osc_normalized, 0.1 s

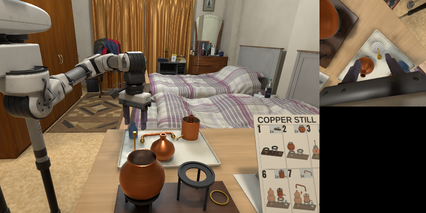R 569 64 179, 1 0 -100, -86 50 -1, 66. Base. Camera 667 -556 477, -1 94 -34, 100 3 3

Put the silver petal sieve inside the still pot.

[-0.009, 0.039, -0.044, 0.000, 0.000, 0.000, 0.28, 0.000, 0.000, 0.000]
